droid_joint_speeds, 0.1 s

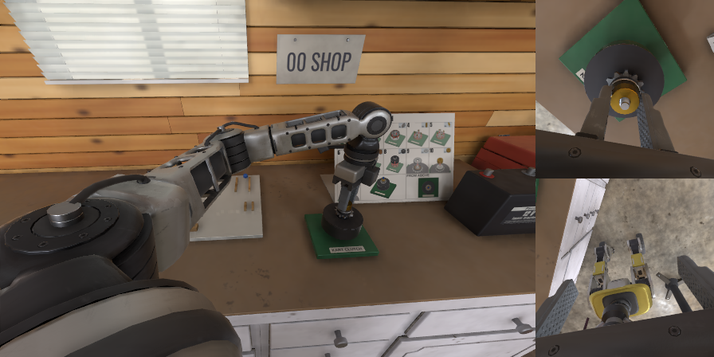R joints 136 28 -85 89 -46 114 -107, 326 -103 433, 0 0 -100, 0 -100 0, 110. L joints 79 43 -69 86 80 -103 134, 505 244 124, 0 0 -100, 100 6 0, 28. Torso joints 459. Base. Head 50 33. Camera 97 69 452, 54 64 -54, 77 -64 0

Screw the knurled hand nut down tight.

[0.00, 0.00, 0.00, 0.00, 0.00, 0.00, 0.00, 0.00, 0.01, -0.02, -0.03, -0.03, 0.00, -0.01, -1.06, 1.00, 0.000, 0.000, 0.000, 0.00, 0.00, 0.00]
